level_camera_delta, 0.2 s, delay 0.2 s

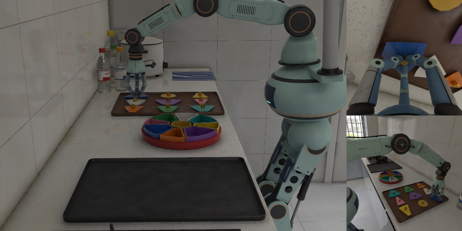R -172 477 1861, -1 100 0, 0 0 -100, 10, tips 0 -12 145, 11 7 145, -12 7 146. Base. Camera 514, 0 30 95, 100 1 0

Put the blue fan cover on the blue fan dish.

R507444467500509500503t500522487i474485480m528483478 B500500500
